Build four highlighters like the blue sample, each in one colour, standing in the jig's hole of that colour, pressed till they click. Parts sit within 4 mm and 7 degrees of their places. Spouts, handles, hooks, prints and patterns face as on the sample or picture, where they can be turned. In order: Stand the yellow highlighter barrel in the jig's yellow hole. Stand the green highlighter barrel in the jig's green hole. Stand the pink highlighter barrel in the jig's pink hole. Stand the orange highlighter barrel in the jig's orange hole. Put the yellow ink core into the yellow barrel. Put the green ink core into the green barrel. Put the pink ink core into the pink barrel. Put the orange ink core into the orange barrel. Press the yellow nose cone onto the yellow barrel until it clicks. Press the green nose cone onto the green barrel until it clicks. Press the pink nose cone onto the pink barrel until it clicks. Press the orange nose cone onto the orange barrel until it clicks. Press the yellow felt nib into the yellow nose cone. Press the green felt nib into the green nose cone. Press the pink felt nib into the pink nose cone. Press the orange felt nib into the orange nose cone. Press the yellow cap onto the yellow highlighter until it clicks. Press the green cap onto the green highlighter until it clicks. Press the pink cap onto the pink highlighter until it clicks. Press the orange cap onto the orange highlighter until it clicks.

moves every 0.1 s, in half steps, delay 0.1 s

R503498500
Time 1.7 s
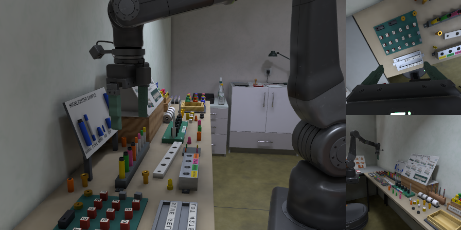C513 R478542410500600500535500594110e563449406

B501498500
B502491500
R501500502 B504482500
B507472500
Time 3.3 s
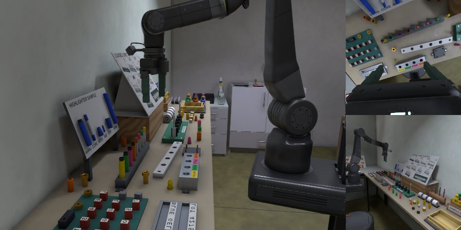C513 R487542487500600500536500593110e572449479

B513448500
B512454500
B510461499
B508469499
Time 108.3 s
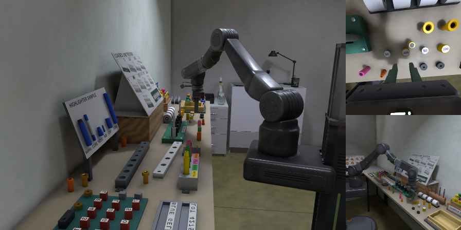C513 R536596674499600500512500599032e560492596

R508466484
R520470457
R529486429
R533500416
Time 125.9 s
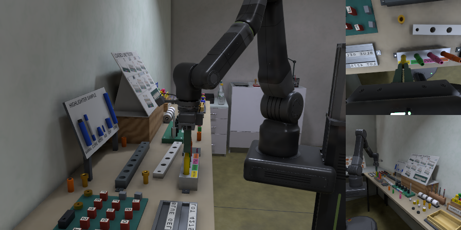C513 R512580464500600500512500599004e571454491

R501482502
hold
hold
hold
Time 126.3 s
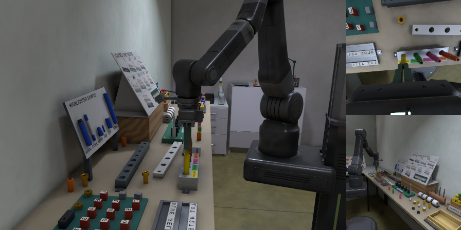C513 R512577464500600500512500599004e572453492

R501506502
R501514502500500500518
hold
hold
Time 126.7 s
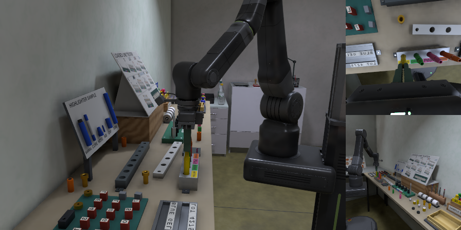C513 R512579464500600500512500599004e571454492

hold
hold
hold
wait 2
R500480503
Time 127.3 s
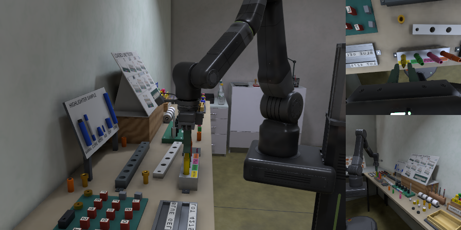C513 R512579464500600500512500599022e571454491

R501462507
R504464528
R505476552
R504492580
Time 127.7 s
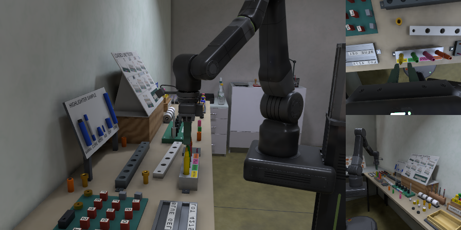C513 R513572470500600500512500599022e575451497

R504504599
R507508609
R506508612
R506508612
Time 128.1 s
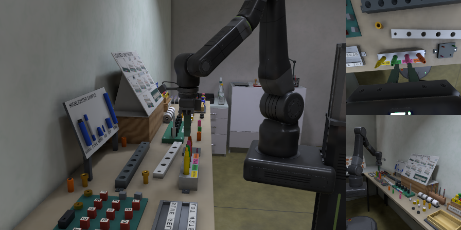C513 R514574490500600500512500599022e577450504

R506508612
R505508610
R506510612
R505510613
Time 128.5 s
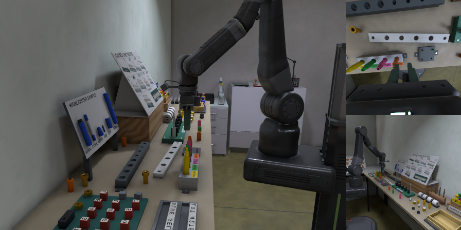C513 R515575514500600499512501599022e578449511

R505512610
R504524606
R504540596
R502564567
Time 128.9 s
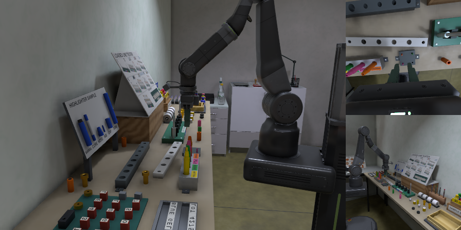C513 R516580538500600499512501599022e573450518

R503580536
R501570514
R501546504
R503520500
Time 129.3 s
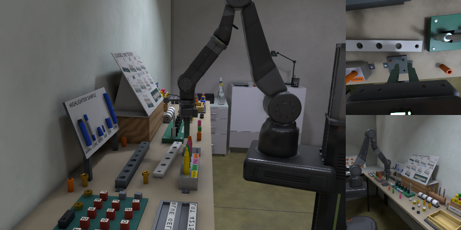C513 R516595545500600500512500599022e558456523

R502506499
hold
hold
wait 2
R503514500
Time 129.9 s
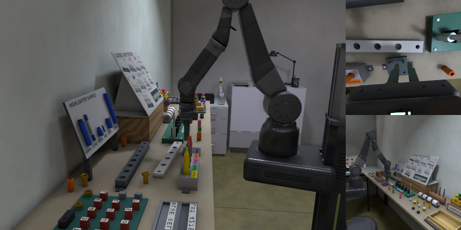C513 R516597545500600500512500599022e555457524

R503532500
R503538500
R502532499
R502516499
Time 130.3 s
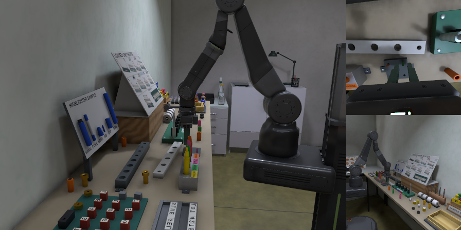C513 R516602545500600500512500599022e550460524

R502504499
hold
R501498502500500500478
hold
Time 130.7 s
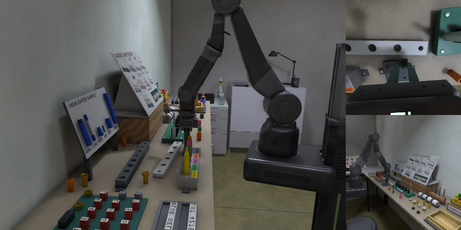C513 R516605545500600500512500599022e547461525

hold
R502500499
hold
hold
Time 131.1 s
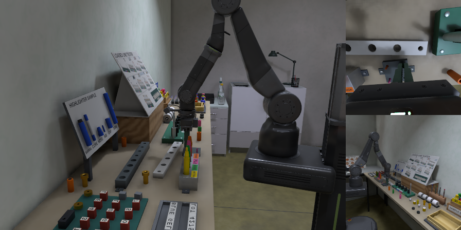C513 R516604545500600500512500599005e547461525

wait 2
R502482499
R502462499
R502438496
R501420489
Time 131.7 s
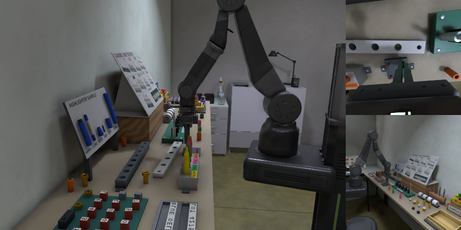C513 R516599545500600500512500599004e551459524

R501416466
R500426442
R498444420
R498458410
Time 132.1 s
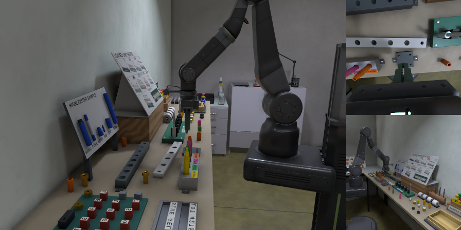C513 R516582535500600501512499599004e569451519

R497466406
R498468403
R496468401
R496468401
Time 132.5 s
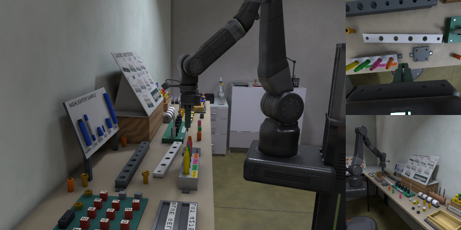C513 R515574514500600501512499599004e578449513

R498468403
R498470403
R498470403
R497476408
